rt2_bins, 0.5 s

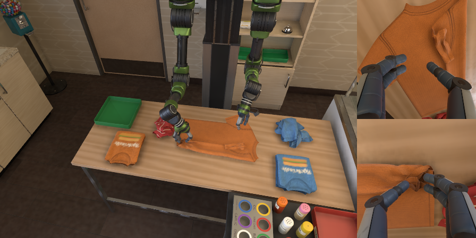R 548 -142 52, 0 0 -100, 0 -100 0, 26, tips 0 -22 145, 12 21 146, -12 21 147. L 417 188 107, 14 0 -99, 90 -42 12, 38, tips 0 28 145, 12 -27 147, -12 -27 147. Base. Camera 1407 96 1190, -66 -19 -73, -22 97 -6

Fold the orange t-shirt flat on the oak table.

0 128 128 117 128 128 128 201 128 128 128 128 128 128 128 128 128 128 128 128 128 128 128 178 128 128 128 128 128 128 128 128 128 128 128 128
